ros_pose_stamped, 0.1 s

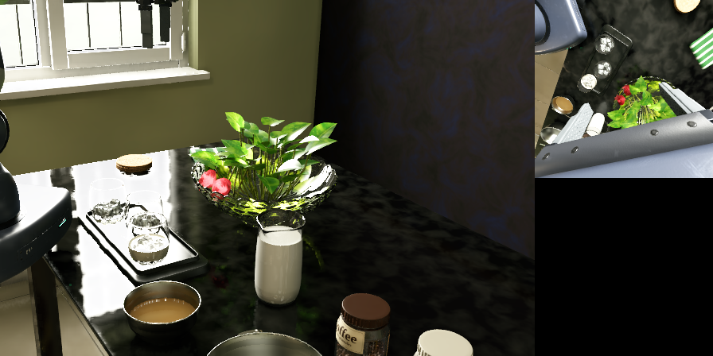R 296 318 409, 2 -5 -100, -5 100 -5, 110. Camera 757 -923 624, -16 92 -37, 98 19 4
pose: {position: {x: 0.2962, y: 0.3176, z: 0.4088}, orientation: {x: -0.027, y: 0.999, z: -0.024, w: 0.010}}
gripper: {position: 0.1100}

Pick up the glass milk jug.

pose: {position: {x: 0.3096, y: 0.2955, z: 0.3891}, orientation: {x: -0.092, y: 0.992, z: -0.083, w: 0.025}}
